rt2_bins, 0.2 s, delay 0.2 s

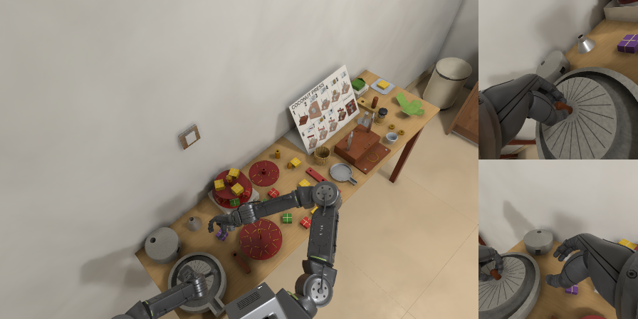R 506 -125 980, -5 60 -80, 100 8 0, 35, tips 13 16 105, 20 63 105, 6 63 105, -8 34 55, -18 33 50. L 468 48 881, 2 -1 -100, -100 -7 -2, 8, tips 13 -26 104, 21 -46 105, 5 -47 105, -9 -36 47, -19 -35 43. Base. Camera -59 49 2257, 49 -31 -81, -65 -75 -11

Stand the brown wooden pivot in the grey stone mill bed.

0 128 128 128 128 128 128 145 128 128 128 128 128 128 128 128 128 128 128 128 128 128 128 128 128 124 128 128 128 255 128 128 128 128 128 128 128 128 128 128 128 128 128 128 128 128 128 128
